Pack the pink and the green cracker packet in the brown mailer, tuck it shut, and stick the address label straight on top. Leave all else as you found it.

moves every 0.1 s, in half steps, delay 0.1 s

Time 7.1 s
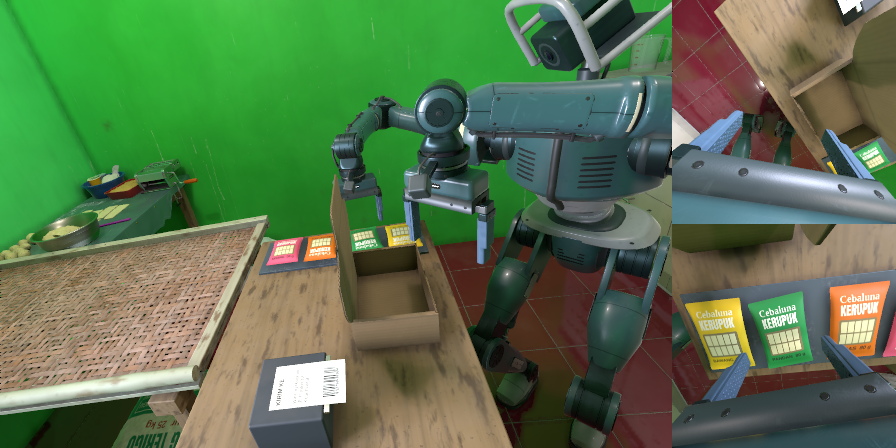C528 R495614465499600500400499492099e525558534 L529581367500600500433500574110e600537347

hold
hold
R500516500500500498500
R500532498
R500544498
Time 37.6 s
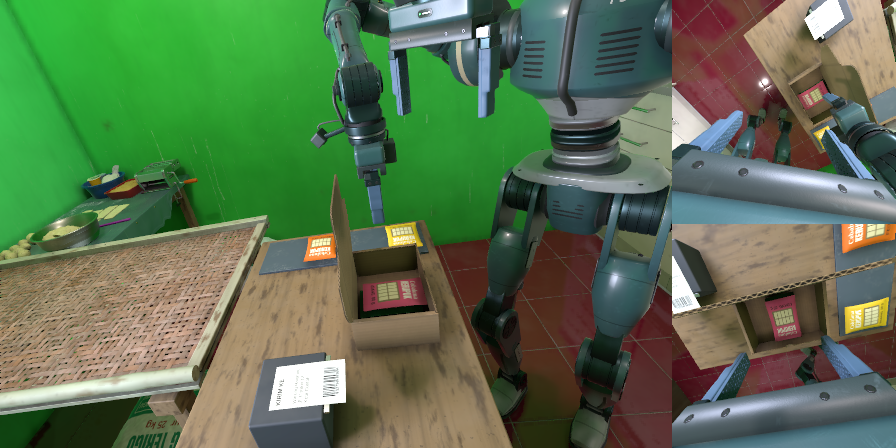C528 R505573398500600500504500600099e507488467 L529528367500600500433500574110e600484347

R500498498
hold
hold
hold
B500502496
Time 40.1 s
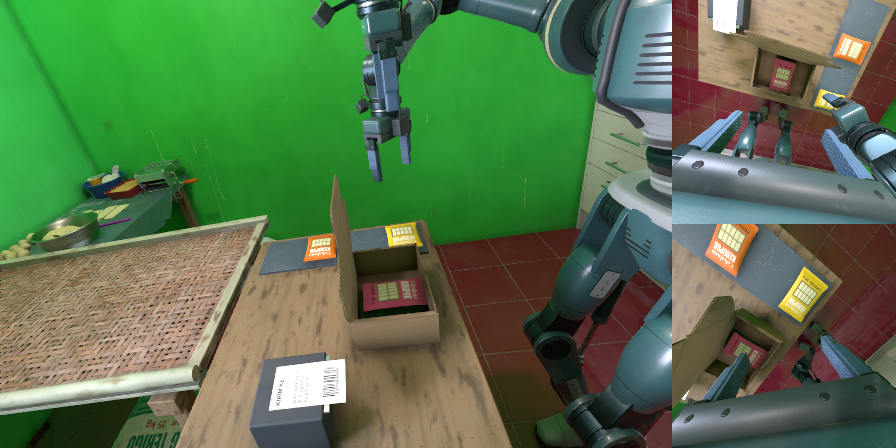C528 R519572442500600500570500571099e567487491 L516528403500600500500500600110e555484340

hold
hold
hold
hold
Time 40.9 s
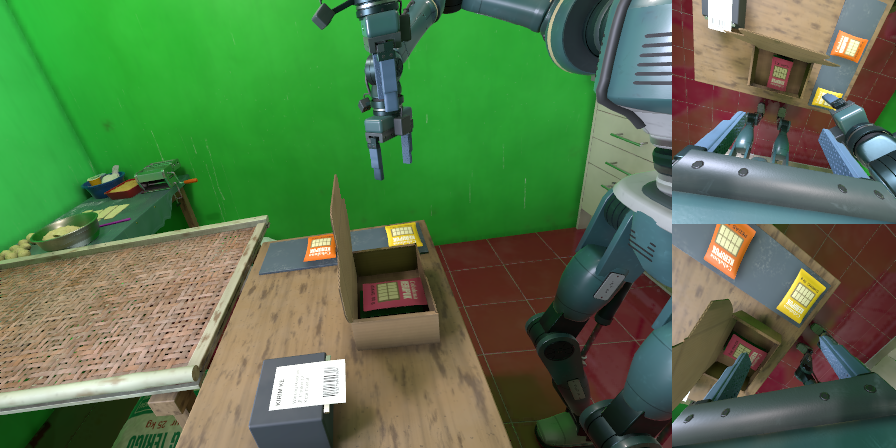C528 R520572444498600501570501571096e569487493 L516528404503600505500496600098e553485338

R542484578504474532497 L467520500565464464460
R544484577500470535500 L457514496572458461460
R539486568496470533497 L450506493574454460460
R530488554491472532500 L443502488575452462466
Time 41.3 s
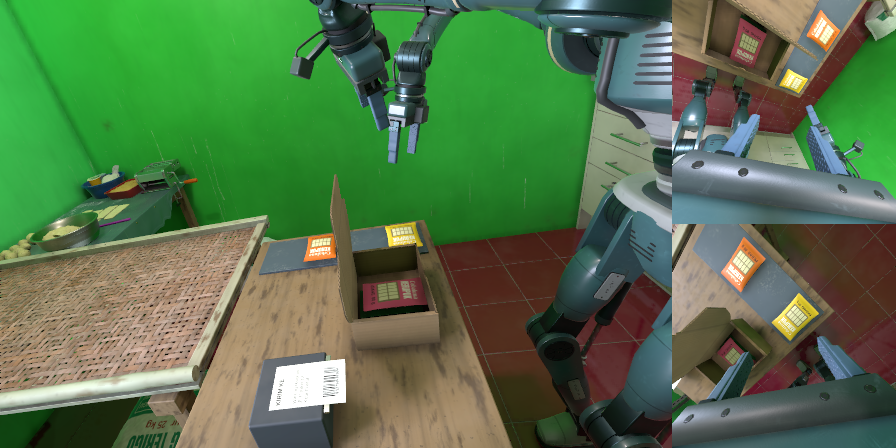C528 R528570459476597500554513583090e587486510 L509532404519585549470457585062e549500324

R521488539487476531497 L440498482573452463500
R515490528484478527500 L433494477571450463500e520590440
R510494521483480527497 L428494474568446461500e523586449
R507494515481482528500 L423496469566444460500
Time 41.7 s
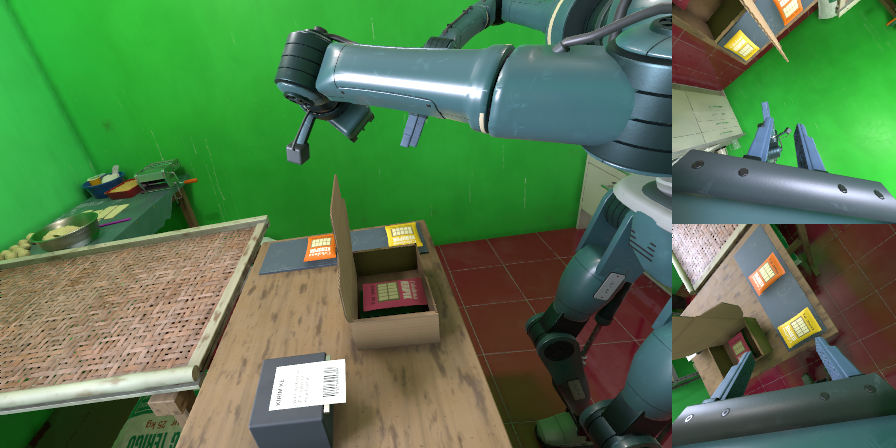C528 R533567468456588485532531589084e612503526 L495532400510541591431437536028e551521309

R506492509478484526497 L419498466562444459500
R503492504476486527500e576608491 L418504464557444455500
R502492502475488529497 L418512460556444449500
R502492500472490527500 L422518459551446446500
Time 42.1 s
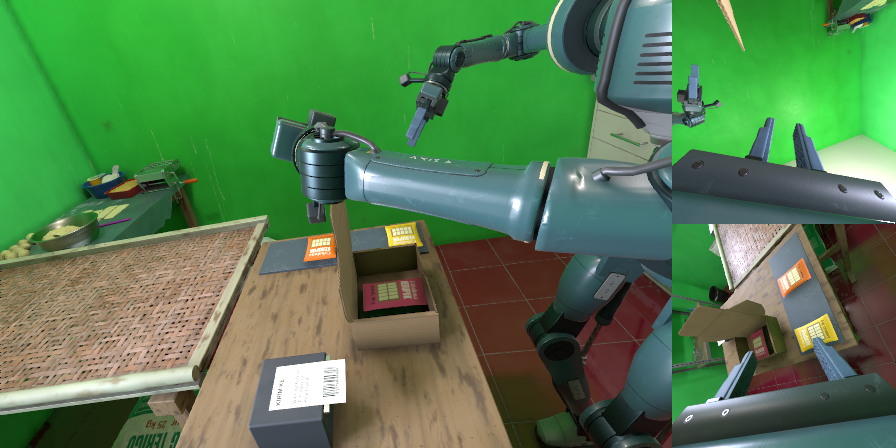C528 R534566470444576467515548586078e631530527 L480531393480502598413455483028e557539302

R500490498471490530497 L426524458549450443500
R499488496467494530500 L432530459547454443500
R501488496466498528497 L436538459544454441500
R493494495472494523500 L444542457544456439500
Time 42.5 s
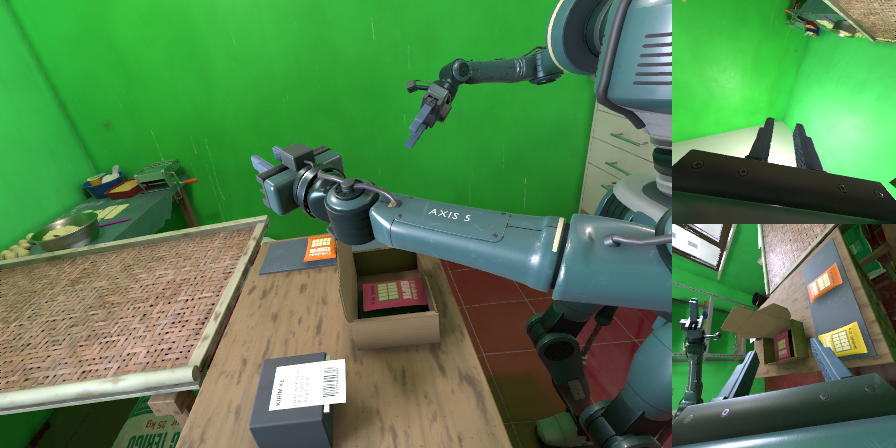C528 R535564470431550447494569572072e643547521 L462537383437484576422512438028e561550303

R482504491481486520497 L452544456542458440500
R471514487493476517500 L457548455538460440500
R464518482501470518497 L465552451536460439500e493492505
R457520477505466519500 L476556445534460437500e492490503
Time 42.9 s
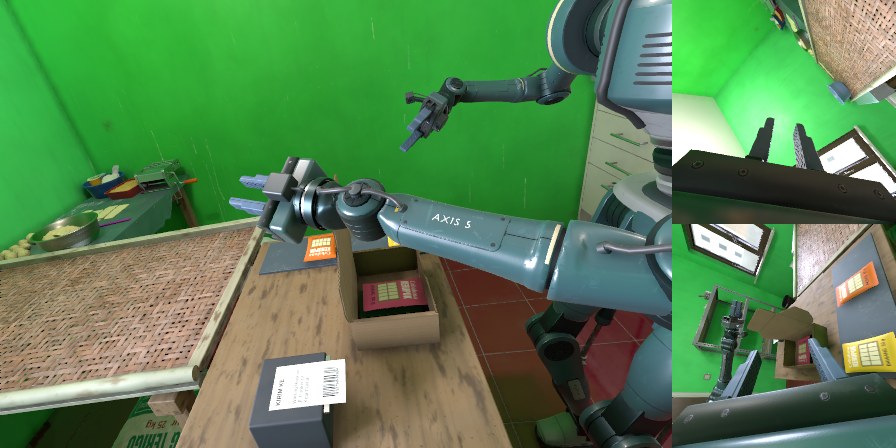C528 R531564468432530433476577559066e643559515 L451547373413499548461561431028e562552305

R455522473508464523497 L488562443531460436500e492482499
R450524470513464526500 L499568437529460434500
R448524469517464527497 L513572437525464433500
R443526467521460529500 L528576438524468429500
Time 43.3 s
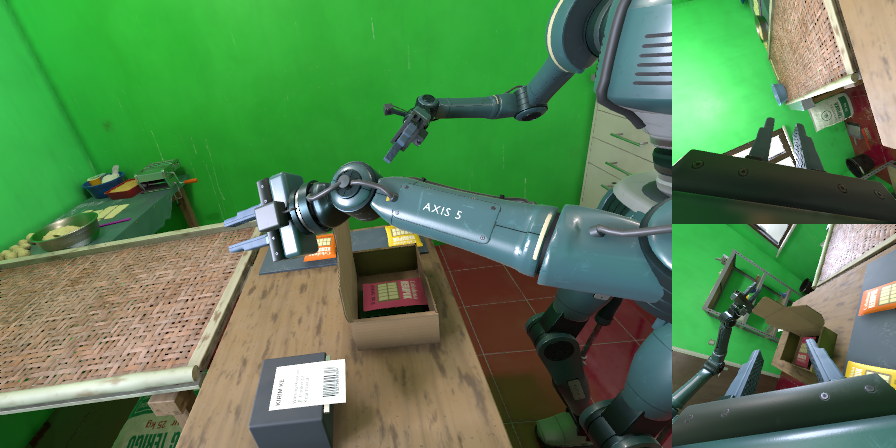C528 R523568463445524420452569554060e625567511 L448558363408528527508582443028e560549305

R443528465527458528497 L539574444526472426500
R441528464533458529500 L553572456529478424500
R439530466538458530497 L565566468531482425500
R437532466546456530500 L576558484537488424500
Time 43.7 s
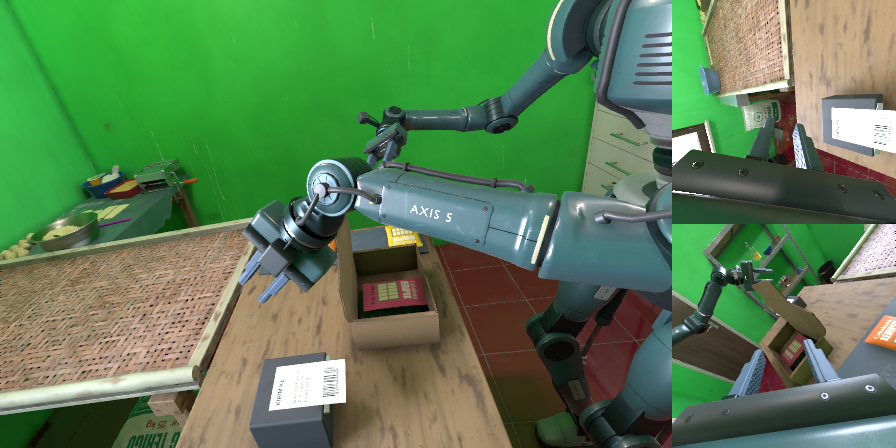C528 R509575454468531410421544543054e601569504 L457576349434573519567568470028e559545304

R435532467552454529497 L584548501545492423500
R434532469558452528500 L586534517553494424500
R439530474559452526497 L583520524555496429500
R452520482548464518500 L565506525546500447500
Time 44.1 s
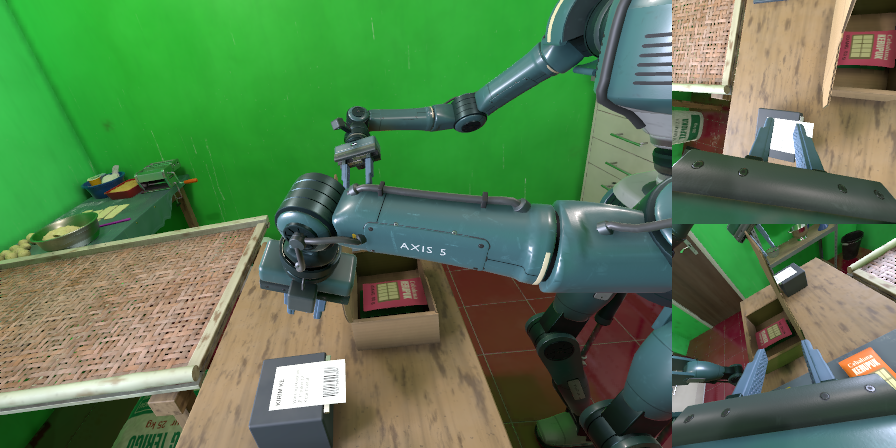C528 R495582447489558419403513522048e576559493 L474586349479588543596527493028e558545306

R470512489532478511497 L544498519533502466500
R487506496515490505500 L522496510517500483500
R496502501505498503497
hold
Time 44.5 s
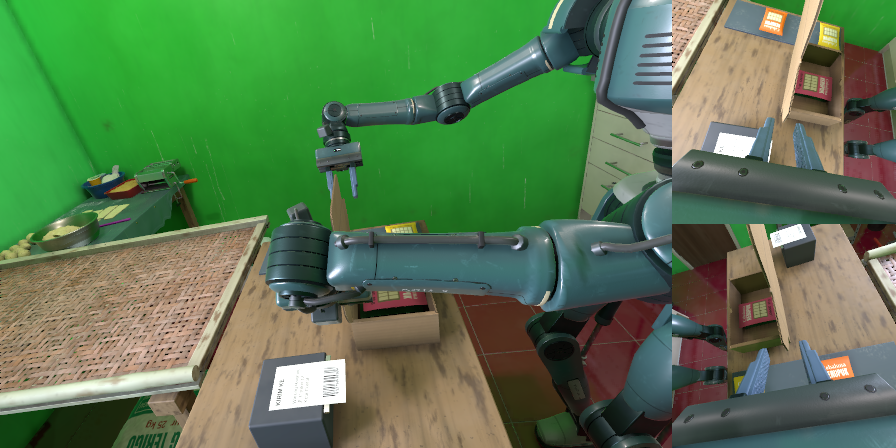C528 R488585444498576435400500504042e564550485 L484586353502577564600500496028e557547309

R500500500500500500497 L500502500
hold
R500500500500500500497
R500500500
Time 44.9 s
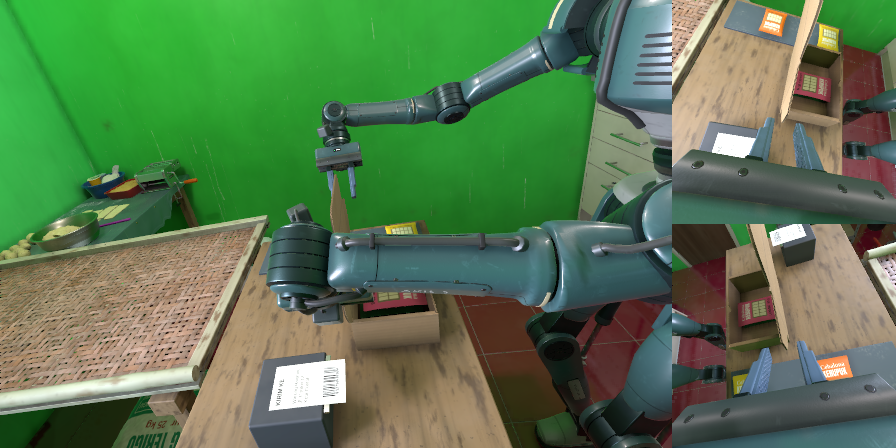C528 R488585445498577436400500504036e564550485 L484586353502577564600500496028e558547309

R500504498500502500496 L500502502500502500496
R499514494 L501510508
R498524490500500498496 L503520516500500500496
R499528484500500498500 L504528522
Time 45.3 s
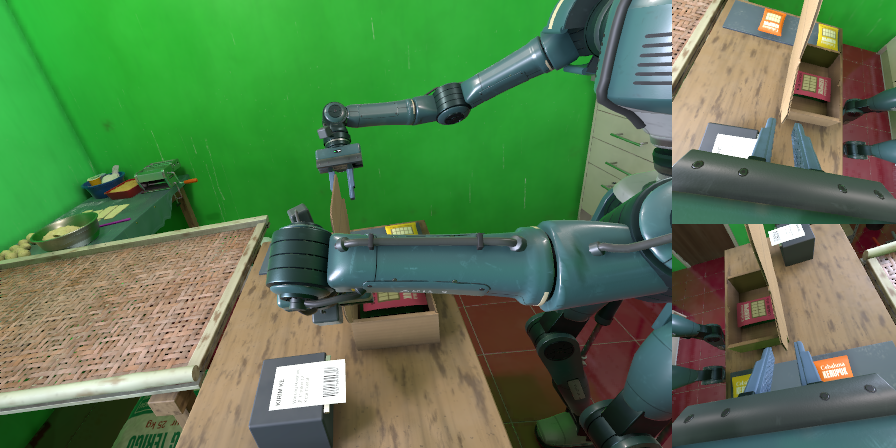C528 R488587444497577436400500504029e565551484 L484587353503577564600500496024e557547309

R498528480500500500496 L502528524500500500495
R498526480 L502524522
R499522482500500500496 L501520516500500500496
R500512490 L499512508
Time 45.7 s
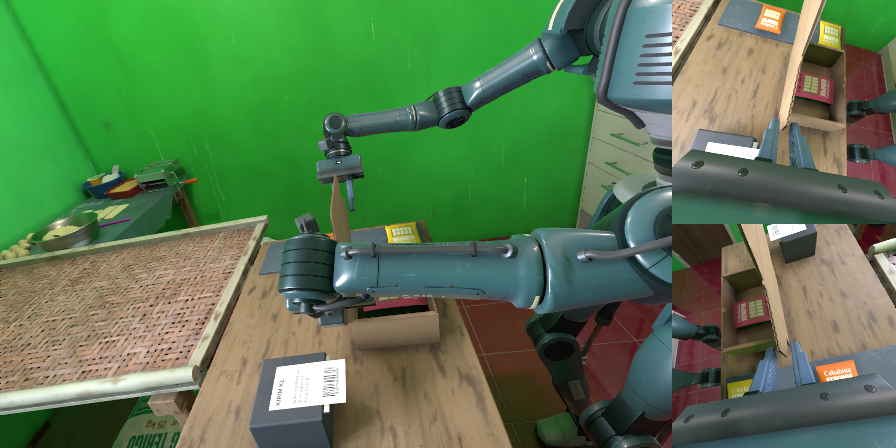C528 R488593440498577436400500504021e564553481 L485593358503577564600500496015e558550312

R502504498500500500496 L499504504500500502497
hold
R500498500500500500496 L500498500500500500497
hold
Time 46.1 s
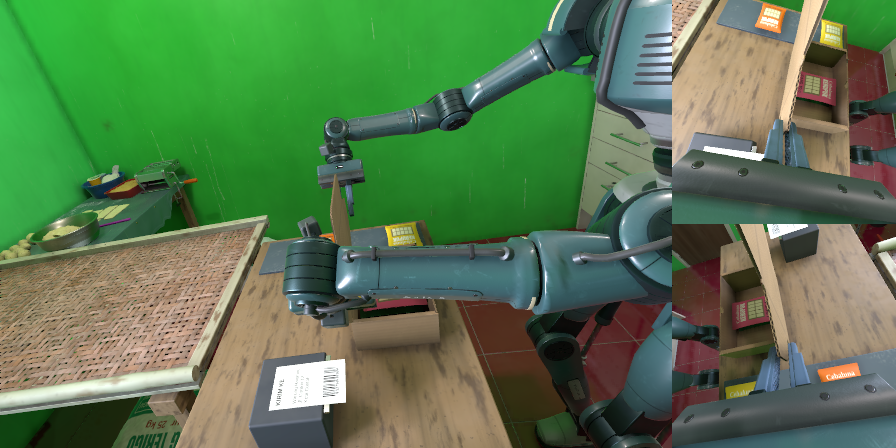C528 R488594439498577436400500504013e564554481 L485595359502577564600501496005e558551312

R498500500500500500497
hold
R500500500500502500497
L500500498500500500505
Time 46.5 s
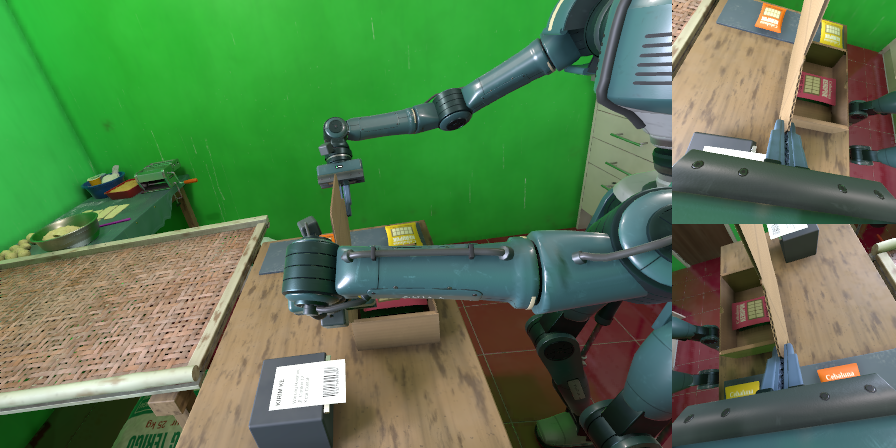C528 R488594439498577436400500504003e564553480 L485594359503577564600500496002e558551312

R500500500500500500500
R500500500500500500505
R502500502500504500500 L502500500500496500500
R508500501500518500500 L508500499500482500500
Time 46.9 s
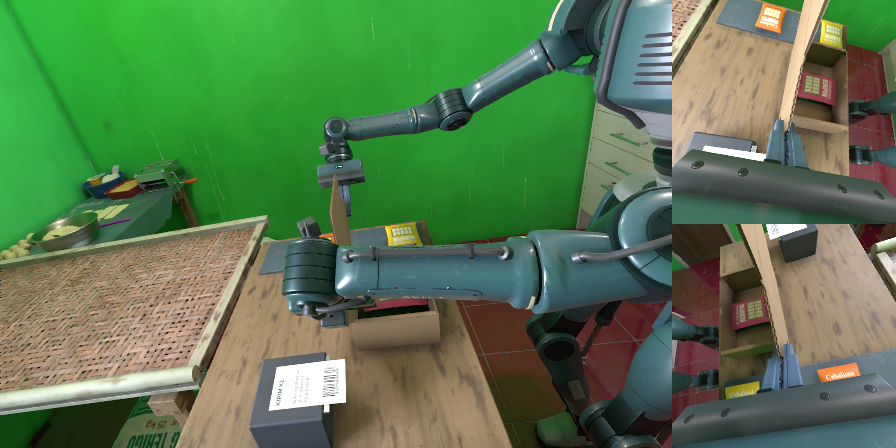C528 R488594439497577436400500505002e564554481 L485594359503577564600500496002e558551313

R514500500500534500500 L514498500500466500500
R522500496500546500500 L520498500500454500500
R523500494500552498500e562532550 L523500504500448500500
R523500492500554498500 L523500506502444500500
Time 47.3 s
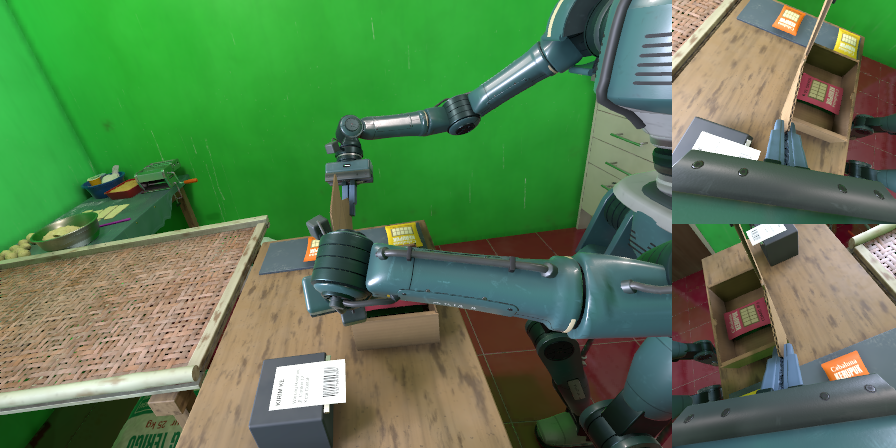C528 R490594438482577438404500527002e573560488 L488594360488577563598500518002e566557303

R522500488500556498500 L522500508502444500500e547518457
R520500486500554498500 L520498511500446500500
R518500485500554498500 L519498513500446500500
R515500483500554498500 L517500515502446500500
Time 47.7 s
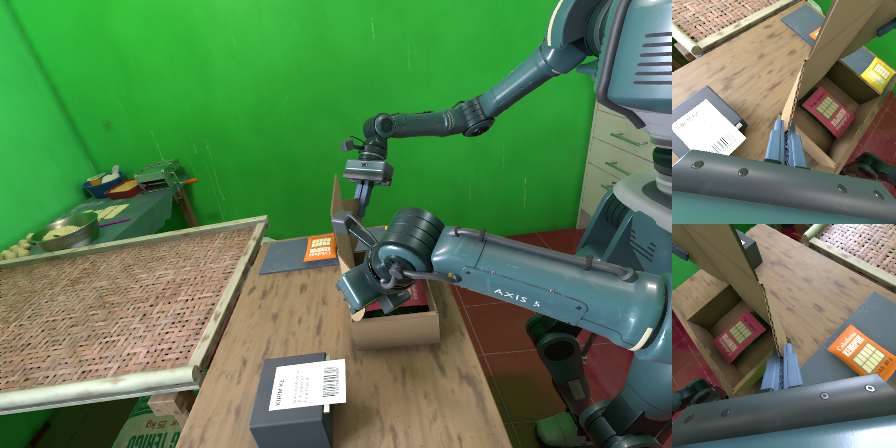C528 R495594436459577450422500563002e584565495 L492594361464577553583501556002e576562294

R515500481500554498500 L515500518502446500500
R513502479500554498500 L514500520502446500500
R510500478500554498500 L512500520502446500500
R506500479498554498500 L508500521502446500500
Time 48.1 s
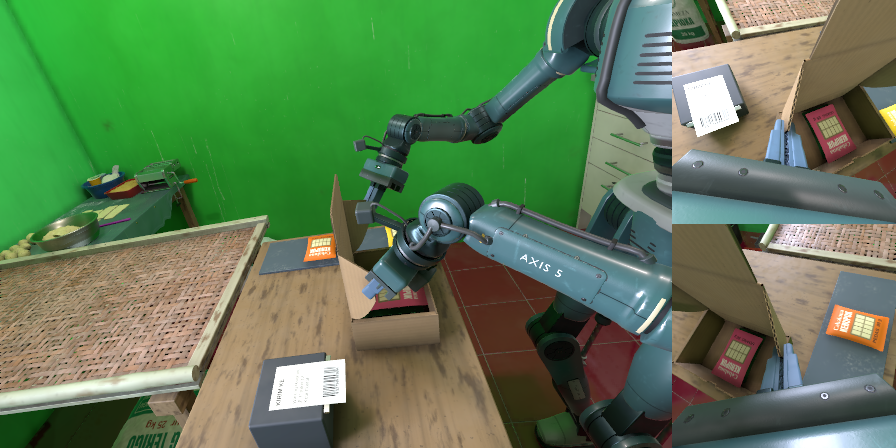C528 R498594432443577471454499589002e588571492 L496594365446577534554501584002e580568296

R506502477498554500500 L506500521502446500500
R506504477499552504500 L508502521503446504500
R508506478498550513500 L512504520504448511500
R515512483496540525500 L517512515505460526500
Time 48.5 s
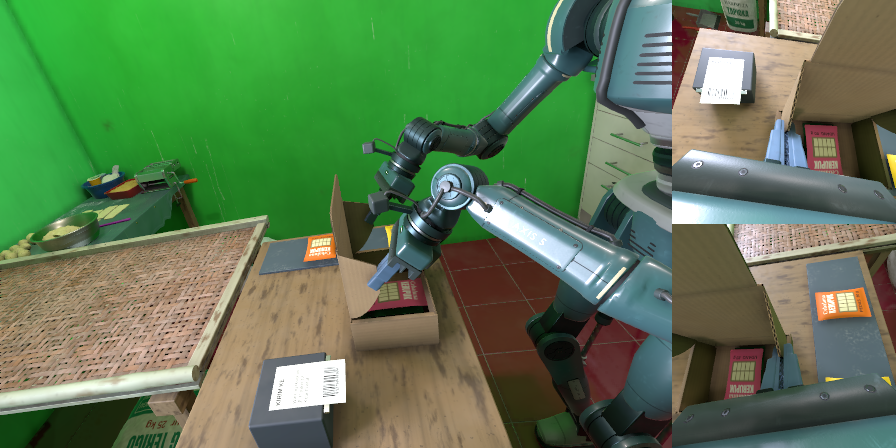C528 R500594427435576496493499600002e586578479 L498595369436576510516500599002e579575308

R523520490497526539500 L524520508507474539500
R528528495499514549500 L527526501506486548500e567536486
R528532499501506553500 L526530497503494552500e569528478
R525536502502502555500 L524534496504498554500e570526482
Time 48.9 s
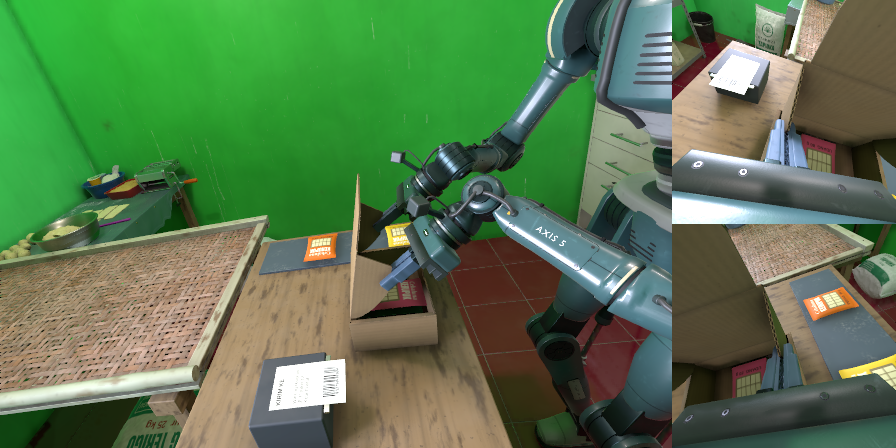C528 R504598425418556511515503599002e596585475 L503599372417556497495497600002e589583312

R521536502503500550505 L520534497503498550500e560522493
R516532501501500538500 L516528497501498540505
R510522500501500526500 L510518498501500528500
R504512501500500514500 L504508499500500514500
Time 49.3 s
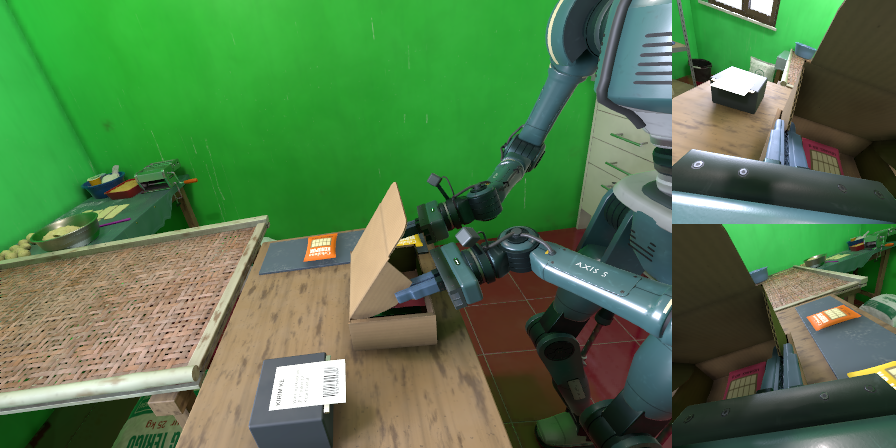C528 R509604424404526511513506599003e610589476 L507605372404526498496494600003e601587310

R502506502 L500502500
hold
hold
hold
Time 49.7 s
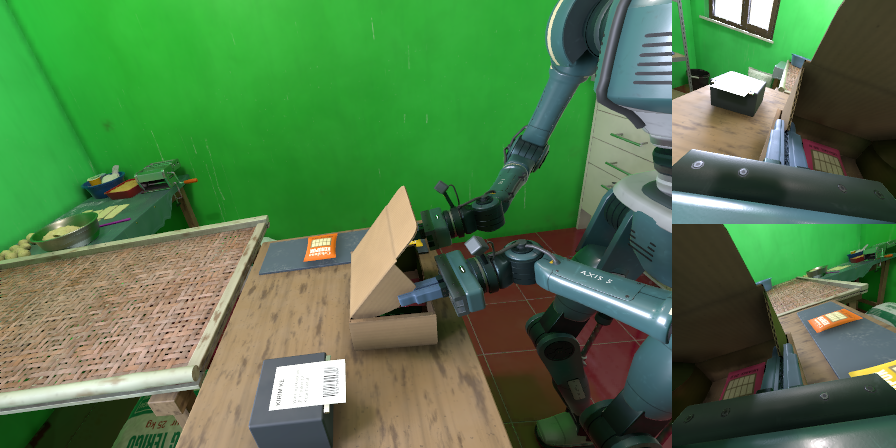C528 R510607424402518511512506599002e611590476 L508607372402517498497494600002e602588311

hold
R500500500498500500516
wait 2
R498500500500500500500
R504498499
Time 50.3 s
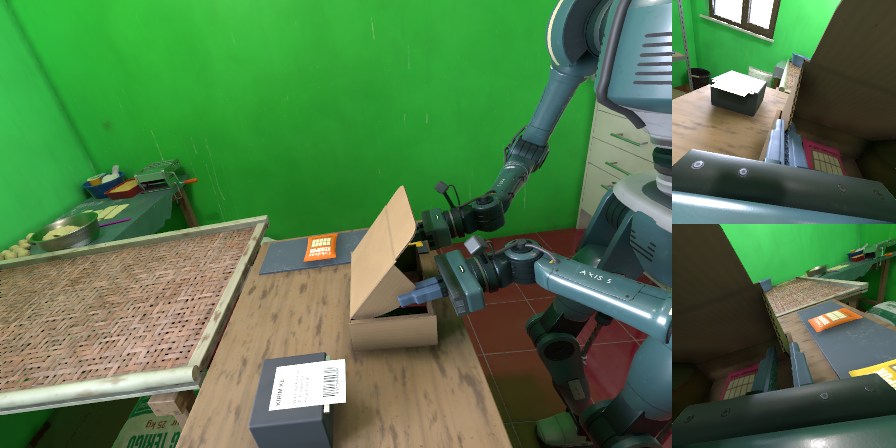C528 R510607424402518511512507599018e611590476 L508607372402518498497494600002e602588310

R524494498
R540490499502498498528
R546484506507492493500e519490539 L500500498496504503500
R541476515514482485500 L499500496494508501500
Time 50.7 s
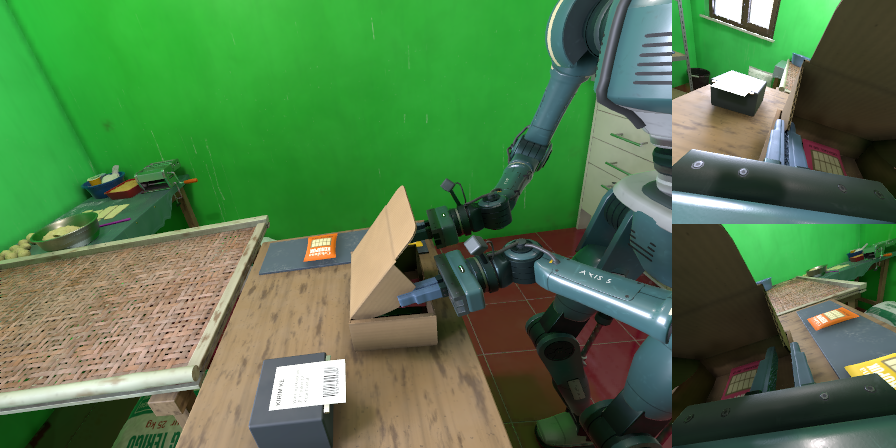C528 R514606424402518511512506599024e614590477 L508607372402518498497494600002e602588310

R535468528524468473500 L499500496494508501500
R529458538531458466500 L501498496494508503500
R523448539534452463500 L501498496492508503500
R517444529536452461500 L499500496492508501500
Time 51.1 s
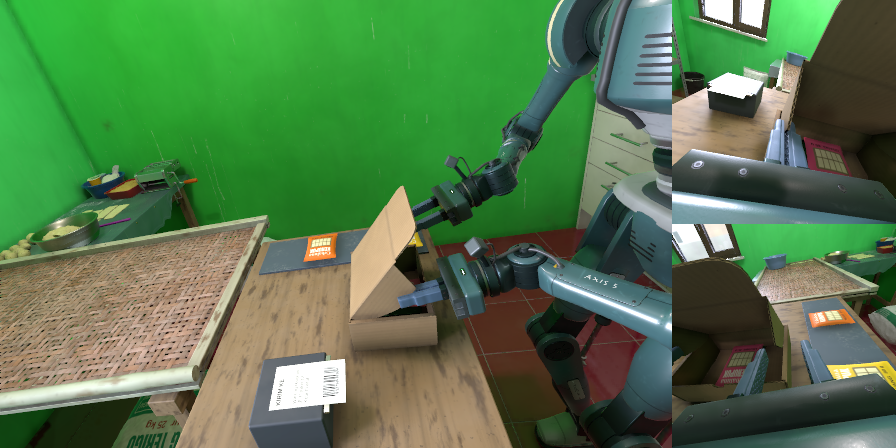C528 R522599429407535494490490599046e614580496 L508607371402518503503498600002e602586307

R509444519536452461500
R500444510534454463500 L500500498
R491438504534454463500
R487436498536454461500
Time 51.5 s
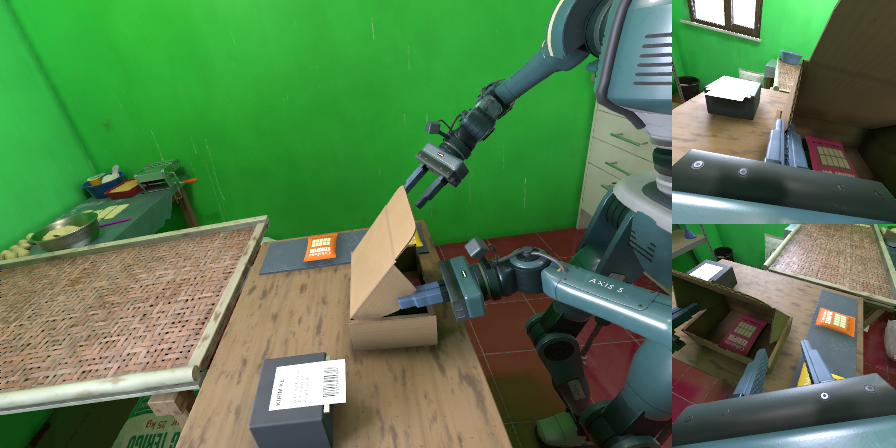C528 R525587434425563477453474584046e602559512 L508607370402518506507502600002e602585305

R484434493535452459500
R485436486535450459500
R484442476535450459500
R484452464534454462500
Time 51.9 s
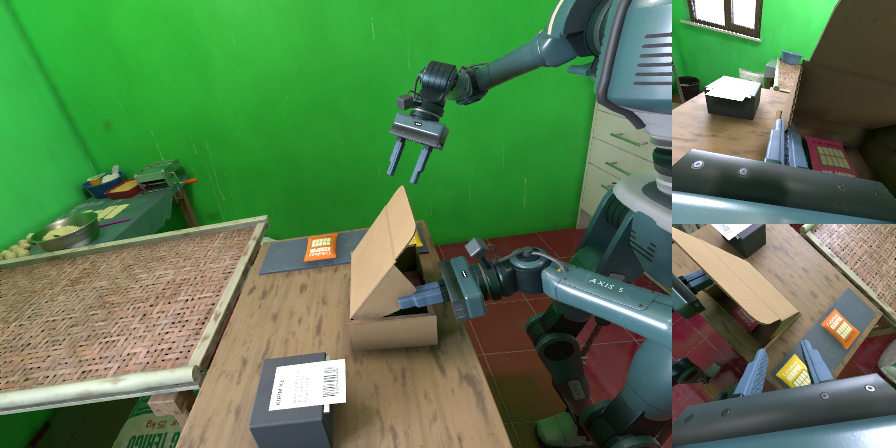C528 R522574433452584476424473559046e582545508 L508607370402518506507502600002e602585305

R478466443529462468500
R474482421522470476500
R472498410519476480500
R474508409517478483500e444472390
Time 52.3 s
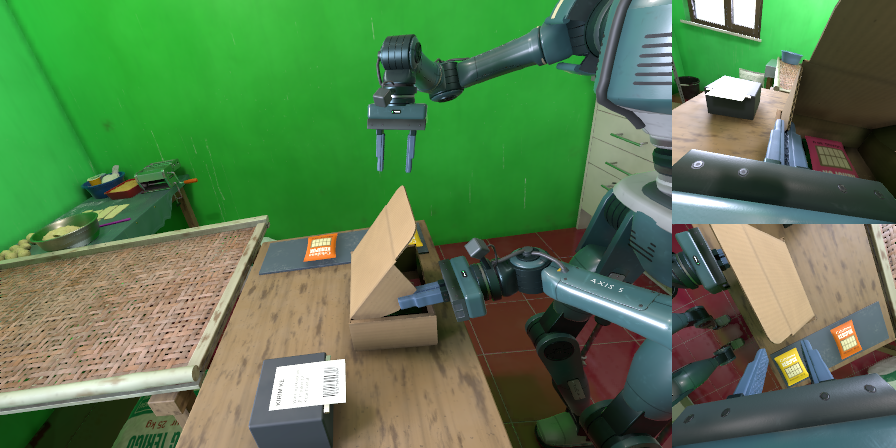C528 R517565421485598488404488524046e561537489 L508607370402518506506502600002e602585305

R477510417514480485500e456460402
R479508429512484488500e468460412
R483506448509490492500e482476434
R490504469505494495500e490488455
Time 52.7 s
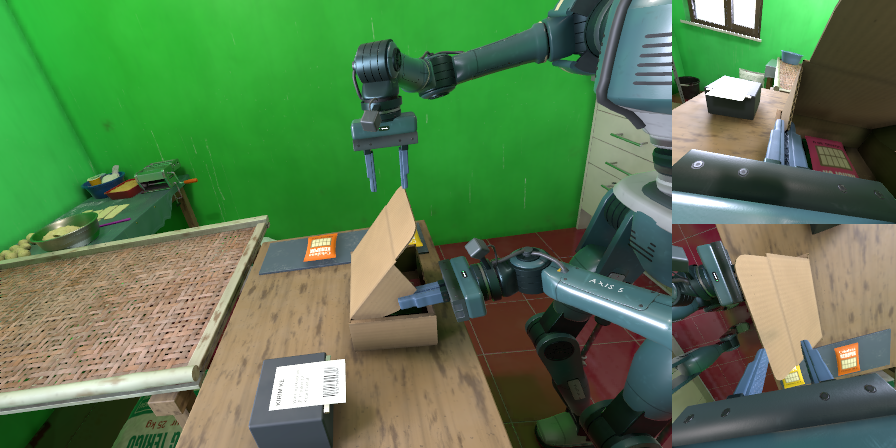C528 R512567403498600498400498508046e551530466 L508607370402518506506502600002e602585305

R496502487502496498500
hold
hold
R500500500
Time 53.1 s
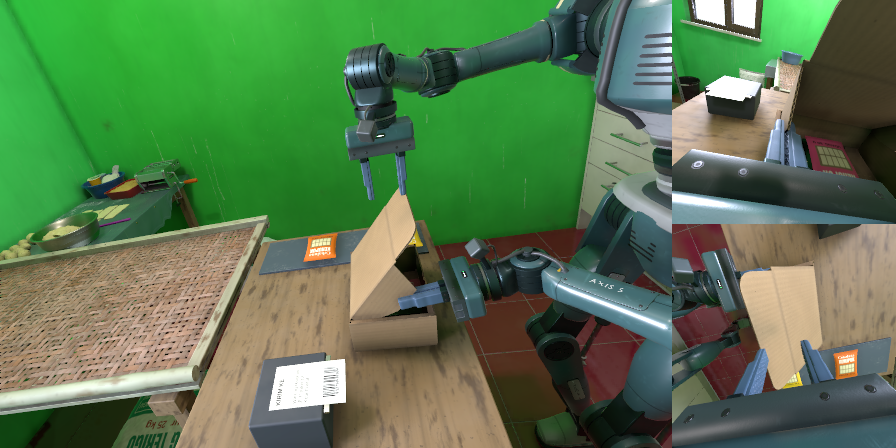C528 R510567399501600500400501504046e550528460 L508607370402518506506502600002e602585305

R500504498
R495520497
R493538495
R499542494500502500500
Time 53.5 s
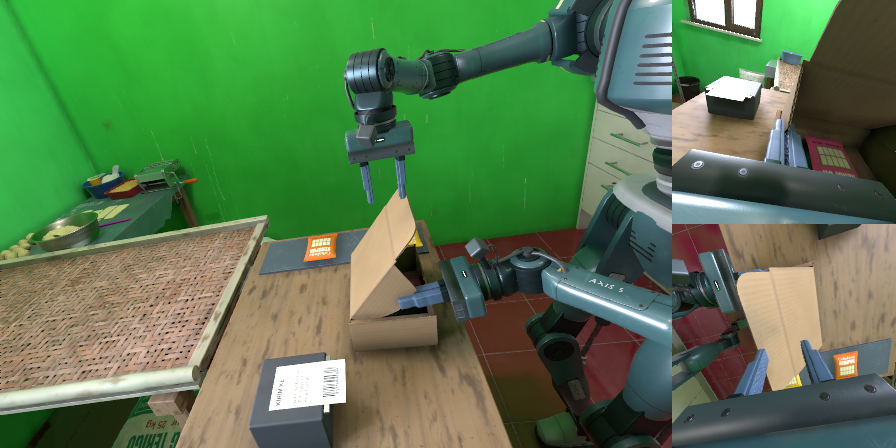C528 R510570398500600500400500505046e550529460 L508607370402518506506502600002e602585305

R507536495498502502500
R516532497
R520534498
R516536499
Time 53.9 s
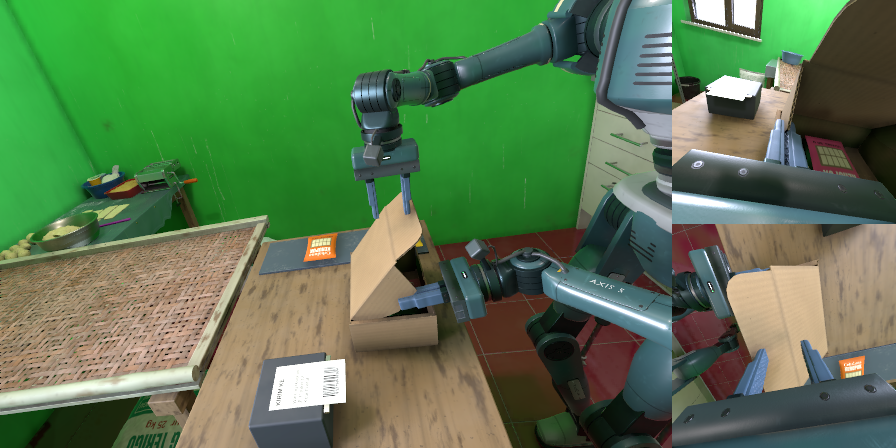C528 R511576398500600499400500505046e551533461 L508607370402518506506502600002e602585305

R510540500
R500540500
R490540502
R480536502
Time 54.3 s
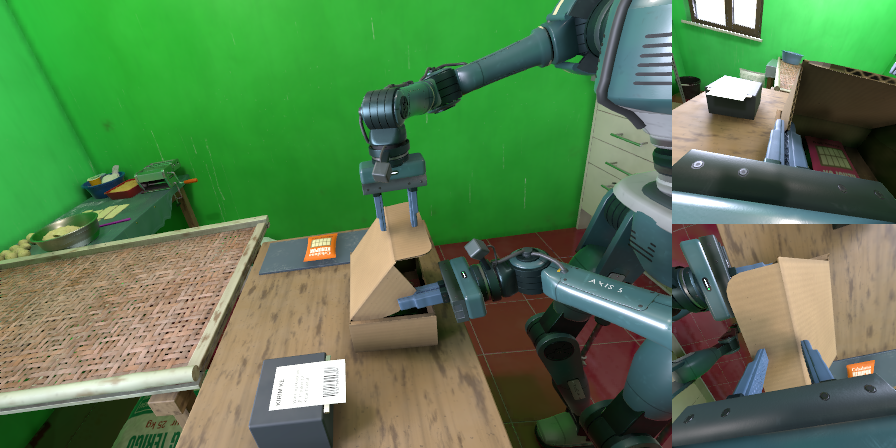C528 R514584397501600499400501505047e552537461 L507607370402518505506502600002e602585305

R476534502
R474534503
R472536503
R472534503
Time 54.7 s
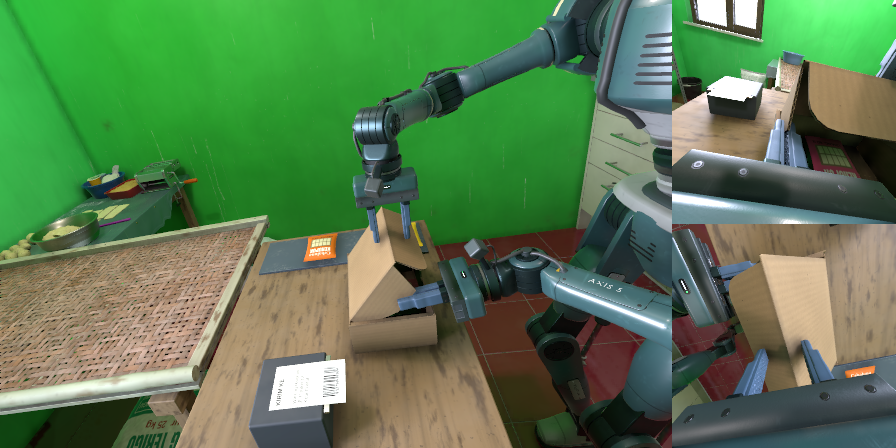C528 R509590397500600499400500505047e552539459 L507607370402518505505503600003e602585305

R472528503500500502496
R480518503
R491508504500502502496
hold
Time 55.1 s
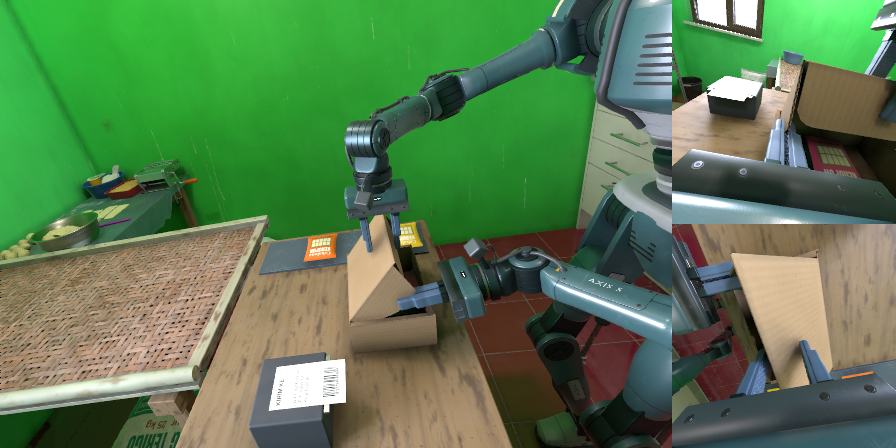C528 R505594398500600499400500505041e552540456 L507607370402518505505503600002e602586305

R498504502500500502496
hold
hold
hold
L502498502502502502514
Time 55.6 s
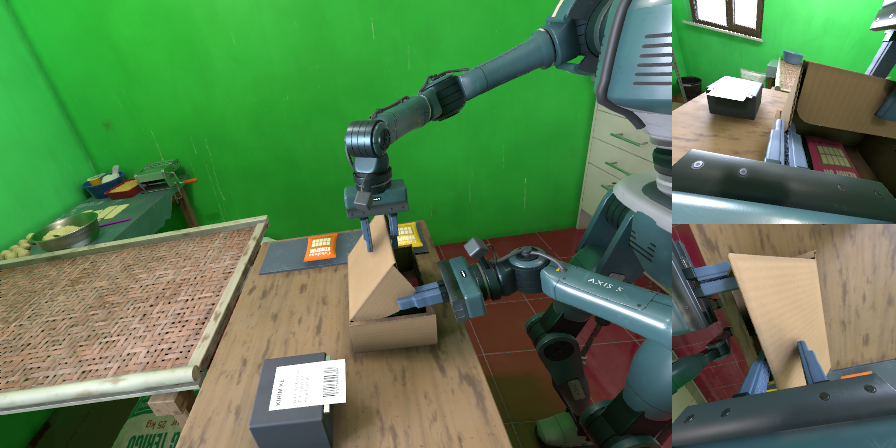C528 R505594398499600499400499505038e552540457 L507607370402518505505503600002e602586305

hold
hold
hold
L510500498
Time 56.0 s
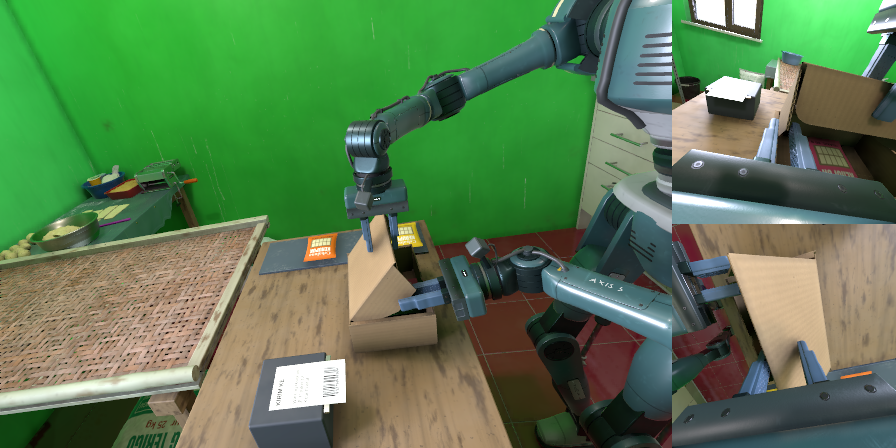C528 R505594398499600499400499505038e552540457 L508607370402517506506502600016e602585305

L530496497
L543492488492502499500
L538490473478506500500
R502508502501502504500 L524490453459508499510e504466442
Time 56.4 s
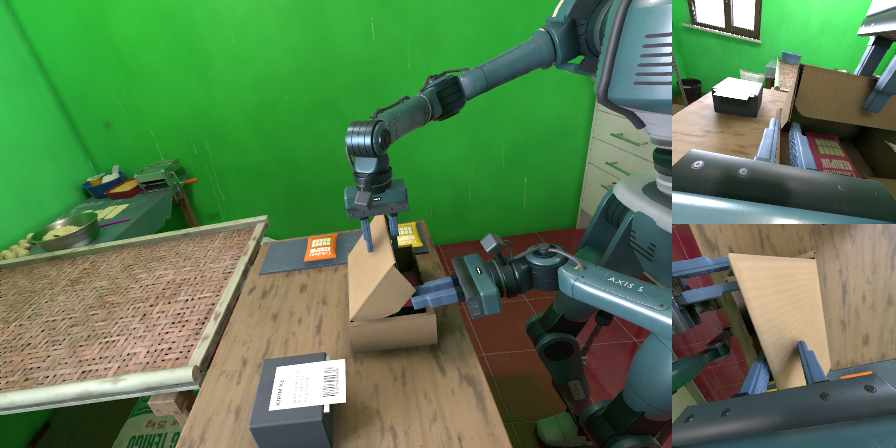C528 R505594398499600499400499505038e552540457 L514605368402518506508506600016e605585302

R508516501502502514500 L507490436441512498500e490450431
R514524501502502524500 L489492429431516498500e482444432
R518532501500500533500 L472500436428516496500e476448447
R518536501500500536500 L458506446426516497500e467456465
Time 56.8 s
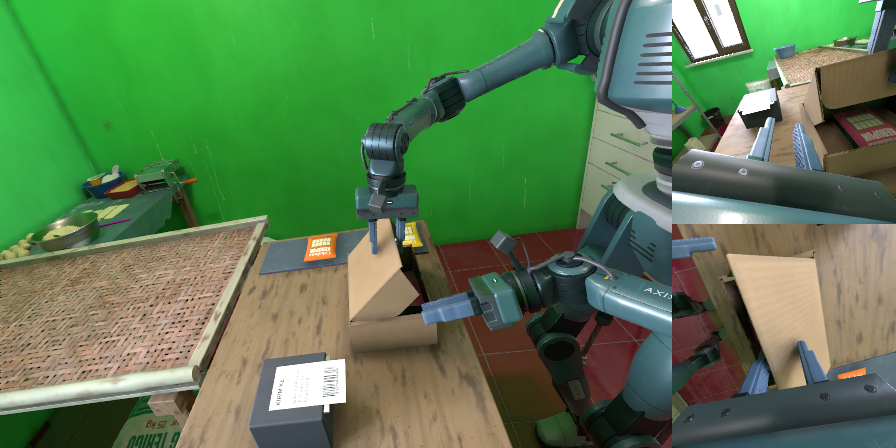C528 R507597398486599500401486505038e553542460 L515604355403522507517548586026e604576288

R518538501500500536500 L448512456426516497500e460464481
R514540501500502535500 L436518462424516497500e454472494
R513540502498502535500 L429520468425516499500e450476505
R513536502499500527500 L428520472431514498500
